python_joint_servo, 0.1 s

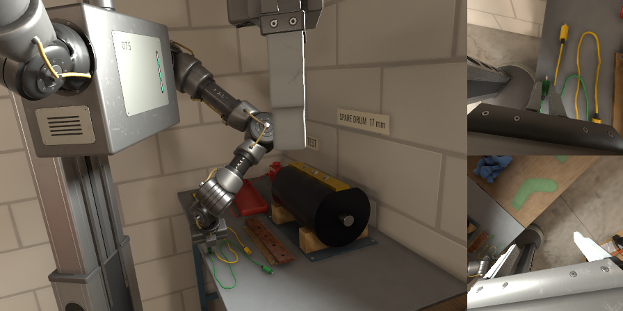R joints -34 136 37 105 -73 33 138, 476 -418 534, 0 0 -100, 0 -100 0, 110. L joints 55 -5 -140 100 -72 -21 -37, 167 188 18, -20 43 -88, 90 44 1, 14. Torso joints 938. Base. Camera 486 -688 577, -22 94 -26, 97 21 -9
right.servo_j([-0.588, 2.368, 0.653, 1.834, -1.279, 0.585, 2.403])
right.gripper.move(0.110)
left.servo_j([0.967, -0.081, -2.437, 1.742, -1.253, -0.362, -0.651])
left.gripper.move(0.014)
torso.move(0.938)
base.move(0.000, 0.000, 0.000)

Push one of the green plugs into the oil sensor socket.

right.servo_j([-0.587, 2.368, 0.653, 1.834, -1.280, 0.586, 2.403])
left.servo_j([0.965, -0.077, -2.436, 1.740, -1.243, -0.364, -0.661])
left.gripper.move(0.000)
